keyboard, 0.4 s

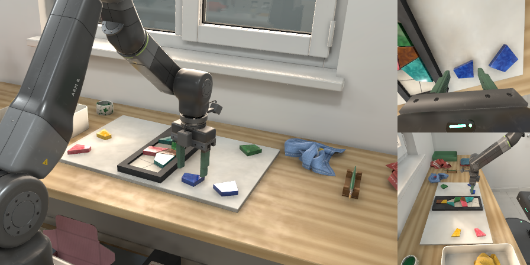R 0 554 1021, 0 100 0, 80 0 -61, 65. Base. Camera 605, 1 41 91, 100 -3 0

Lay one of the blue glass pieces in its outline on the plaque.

> a1 f4
